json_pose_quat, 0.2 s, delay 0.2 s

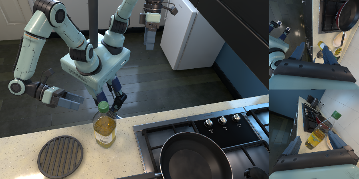R 208 -452 1084, 89 39 -23, 44 -62 65, 94. L 336 -149 1248, 18 -30 -94, 53 -77 35, 62. Camera 583 -732 1702, -28 58 -76, 85 52 8
{"right": {"position": [0.208, -0.452, 1.084], "rotation": [0.099, 0.660, 0.423, 0.613], "gripper": 0.094}, "left": {"position": [0.336, -0.149, 1.248], "rotation": [0.174, 0.941, 0.288, 0.043], "gripper": 0.062}}

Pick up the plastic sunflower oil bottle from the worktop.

{"right": {"position": [0.238, -0.458, 1.046], "rotation": [0.013, 0.705, 0.158, 0.692]}, "left": {"position": [0.346, -0.181, 1.244], "rotation": [0.195, 0.974, -0.022, 0.117]}}
